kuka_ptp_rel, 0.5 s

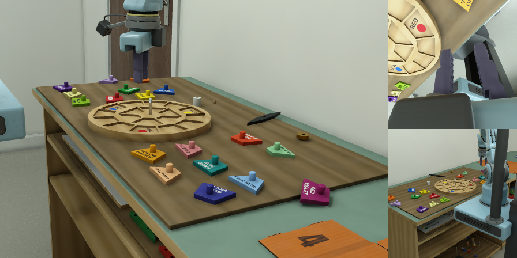R joints 38 27 -10 113 -5 47 -22, 378 -323 937, 0 0 -100, -66 -75 0, 25. Torso joints 495. Base. Camera -7 -1178 1126, 49 82 -31, 86 -50 4

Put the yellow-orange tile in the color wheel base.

PTP_REL {A1 1.17, A2 12.46, A3 -1.35, A4 -2.75, A5 9.39, A6 -10.63, A7 10.33}
